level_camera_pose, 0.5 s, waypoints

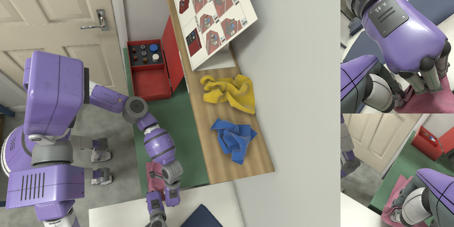R 22 1047 -36, -1 100 1, -17 -1 99, 0, tips 13 40 125, 21 49 125, 2 49 126, -12 45 121. L 101 1046 -22, 0 100 1, -16 -1 99, 0, tips 14 -43 124, 22 -53 125, 6 -52 127, -13 -47 122. Base. Camera 1113, 10 93 36, 99 -11 0
R505762241499600501483499599000t500500500i500500500m500500500r500500500 L525762244500600501484499599000t500500500i500500500m500500500r500500500 B500500500

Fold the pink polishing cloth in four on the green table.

R505765238500600497483503599000t508541476i497476487m503486491r501496498 L525766241500600497484503599000t507463478i497522489m499515491
